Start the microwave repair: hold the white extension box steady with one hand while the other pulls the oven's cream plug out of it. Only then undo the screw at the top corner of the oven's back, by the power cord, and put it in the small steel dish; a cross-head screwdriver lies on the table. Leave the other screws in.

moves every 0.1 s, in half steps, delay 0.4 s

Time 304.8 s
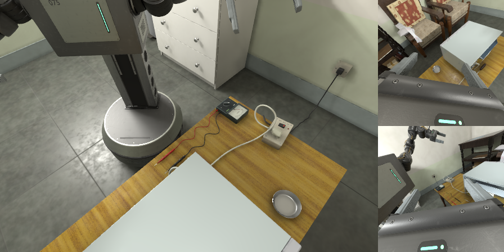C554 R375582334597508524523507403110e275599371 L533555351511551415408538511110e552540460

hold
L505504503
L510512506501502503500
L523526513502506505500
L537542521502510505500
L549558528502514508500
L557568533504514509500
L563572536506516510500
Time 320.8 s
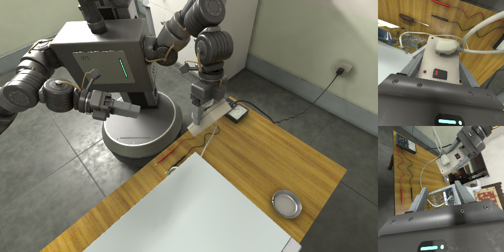C554 R453619347591541500538415463066e331617345 L502626346493597476568522569083e521548426

R528492504487500502500 L487490495e502504492
R511496501493500501500 L492494498498502499500
R503498502498500499500
hold
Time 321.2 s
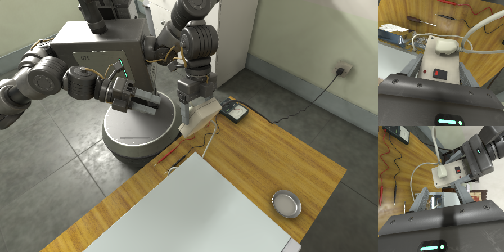C554 R467615349590542492541410484063e346607346 L495622342496595470573523564083e522548424

L500496500
hold
hold
R497498501
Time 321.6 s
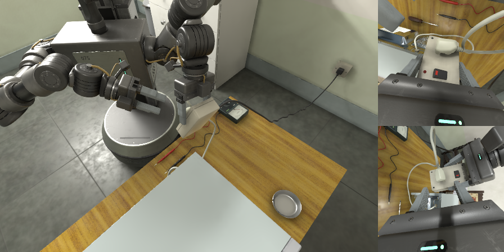C554 R470615350590542490541410488063e350605347 L494621342496595469574524563083e523549423

hold
R497498501
hold
hold
hold
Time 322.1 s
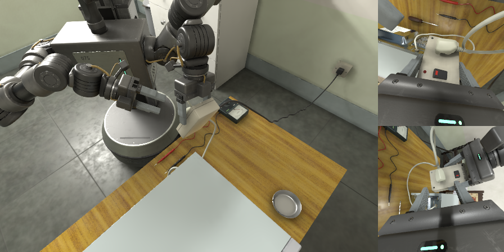C554 R470615350590542490541410488063e350605347 L494621342496595469574524563083e523549423

R506502501500500500497
R514506499500500500495
R529514498
R539520499499500502497
R547524499
R552524497500502500500e537490512
R548524497e532478513
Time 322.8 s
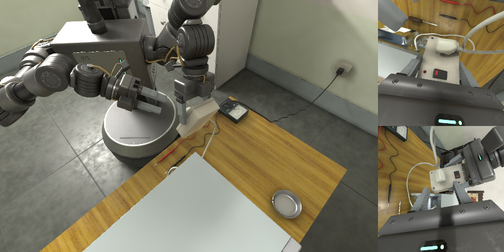C554 R471615350590542490541410487058e351605347 L494621342496595469574524563083e523549423

R538518498e527476513
R529514498e522484510
R522510498e518488508
R514506499e510490506
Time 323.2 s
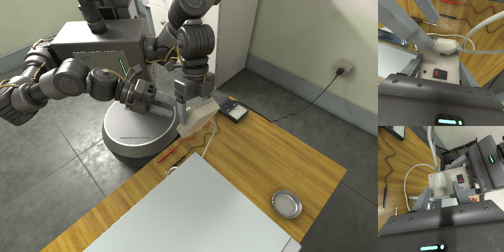C554 R481620349590543490542410487055e359606349 L494621342496595469574524563083e523549423

R509504500e506488506
Re502490504
hold
hold
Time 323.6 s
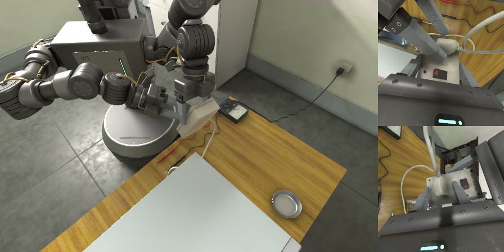C554 R488624348590543489542410487055e364602351 L494621342496595469574524563083e523549423

R498498499500500500460
R498498499500500500460
R499498502500500500460
R499500502
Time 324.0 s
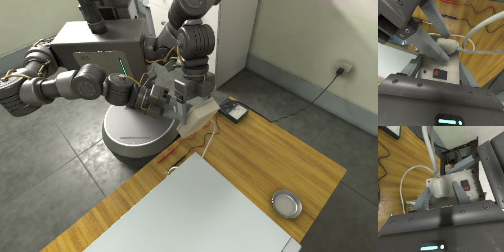C554 R489624348590543489542410487055e365600352 L494621342496595469574524563083e523549423

R499500502500500500460
hold
hold
hold
hold
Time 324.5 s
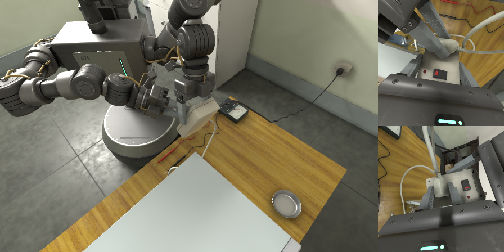C554 R489624348590543490542410487035e364600352 L494621342496595469574524563083e523549423

hold
R499498502
R497496505
R492494509
R489492515
R486490520
R485486526
R479484532
R479486525
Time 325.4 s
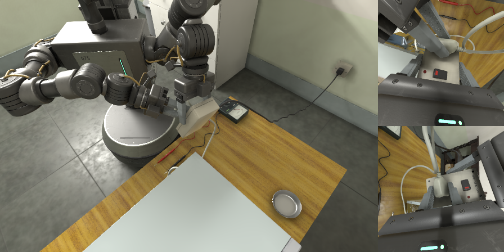C554 R488624349589544489542410486035e364599352 L494621342495595469574524563083e523549423

R483488522 L499496502499500497500
R483488525
R486490520
R490492513
